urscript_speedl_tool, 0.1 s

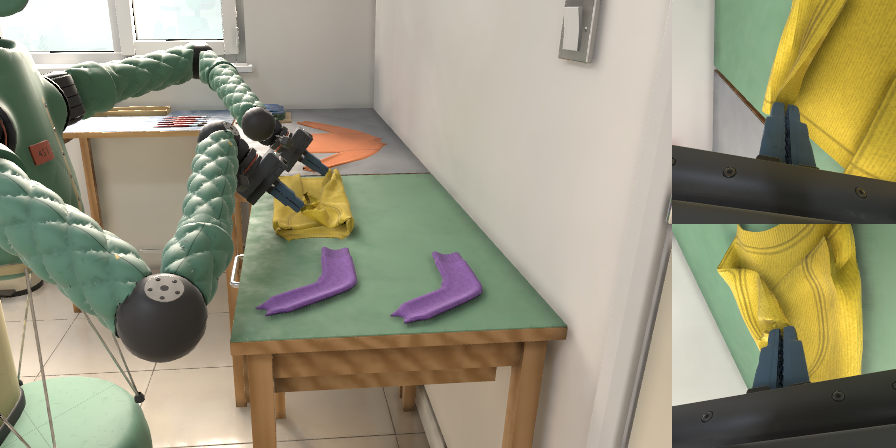R -84 397 1179, 74 67 7, -67 74 -6, 2. L -35 408 1505, 79 60 7, -60 80 -5, 2. Base. Camera 1220, 0 35 94, 100 0 0

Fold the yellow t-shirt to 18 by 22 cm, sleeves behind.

speedl(in_tool([0.010, -0.001, -0.006, 0.00, 0.00, 0.00]), a=5) # right
rq_move(231) # right
speedl(in_tool([0.000, 0.003, -0.008, 0.00, 0.00, 0.00]), a=5) # left
rq_move(232) # left
set_base([0.000, 0.000, 0.00])
